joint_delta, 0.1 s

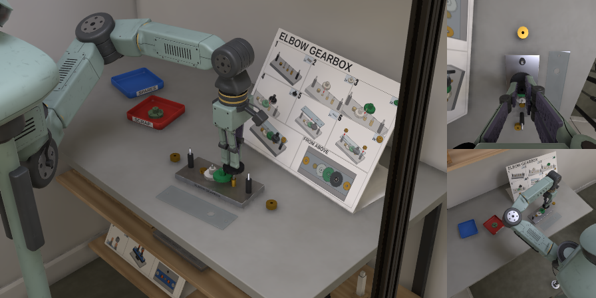R joints -20 108 79 109 69 94 1, 585 -273 98, 0 0 -100, -100 3 0, 14. Torso joints 618. Base. Camera -470 -1031 981, 67 50 -55, 59 -81 -2

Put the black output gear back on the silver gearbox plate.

R499497504502503496500493 B500500500
